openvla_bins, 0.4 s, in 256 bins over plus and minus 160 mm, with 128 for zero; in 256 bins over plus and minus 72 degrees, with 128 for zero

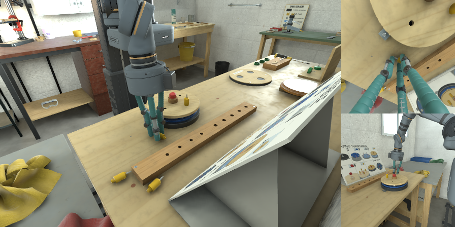R -42 56 529, 10 87 48, 76 -38 53, 20. Base. Camera 1213, -3 -84 -54

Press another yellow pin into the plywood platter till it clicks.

129 110 124 139 163 128 22 128 128 128
